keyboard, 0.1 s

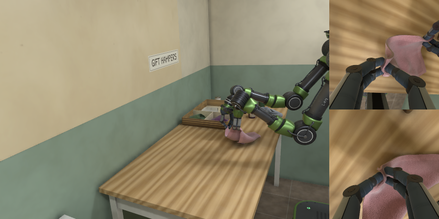R 355 630 1579, 1 100 1, 95 -1 30, 0, tips 0 -10 146, 12 8 147, -12 7 147. L 369 575 1411, -4 97 24, 32 -22 92, 0, tips 0 9 145, 12 -7 146, -12 -6 147. Base. Camera 1500, -2 29 96, 100 8 0

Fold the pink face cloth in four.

R> d6 r10 w7 e1 j1 x1 L> r7 w6 j1
